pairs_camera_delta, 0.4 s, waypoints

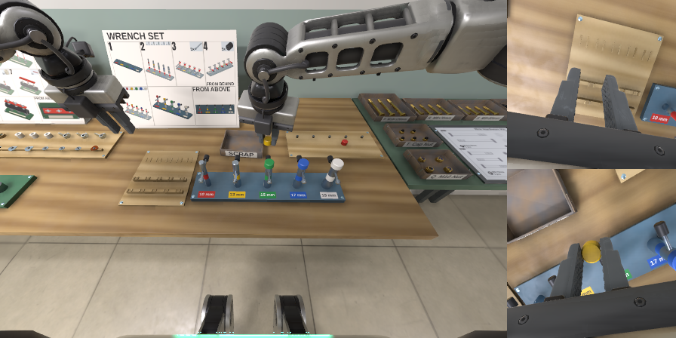R 36 -75 453, 7 43 90, 96 22 -18, 20. L -312 -98 436, 1 47 88, 100 1 -1, 25. Base. Head 0 50. Camera 425, 0 -64 -77

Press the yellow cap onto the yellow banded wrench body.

R: position x=-72 y=+36 z=-43 rotation rx=-0.2 ry=-0.1 rz=+0.0 grip=-20 | L: position x=+0 y=+0 z=+0 | base forward=+0 left=+0 turn_left=+0.0
